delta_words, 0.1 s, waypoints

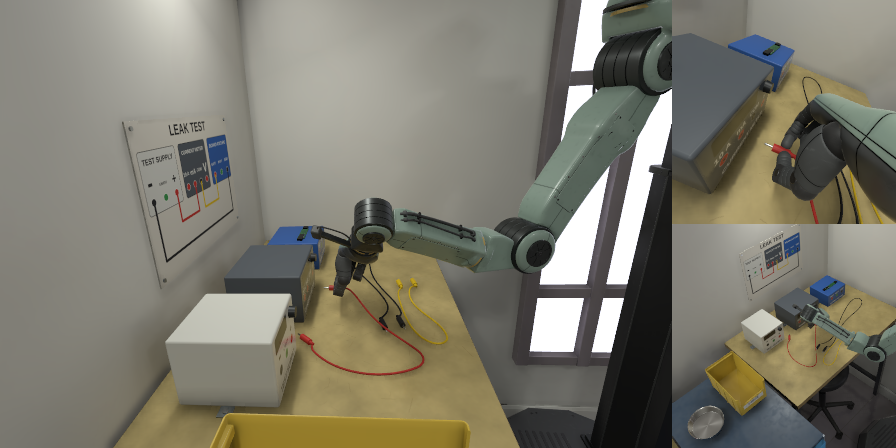R -16 416 750, -30 95 3, 11 0 99, 0, tips 22 43 128, 25 67 131, 8 54 75, -14 52 67. Camera 457, -2 32 95, 100 5 0

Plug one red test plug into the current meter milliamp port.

R left 20 up 1 tipaway 0 open 1t501507498i501492496m500500501r500500500
